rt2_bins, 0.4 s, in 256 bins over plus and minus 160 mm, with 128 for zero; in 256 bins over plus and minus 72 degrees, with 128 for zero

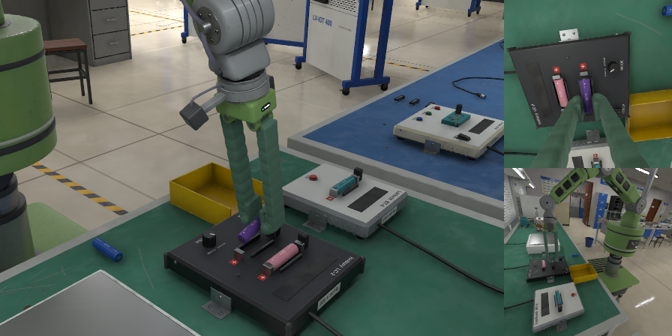R 176 -688 97, 23 0 -97, -1 100 0, 16. Camera -384 -1121 519, 70 57 -44, 64 -77 3

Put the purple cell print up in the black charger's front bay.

0 130 128 121 128 128 128 229
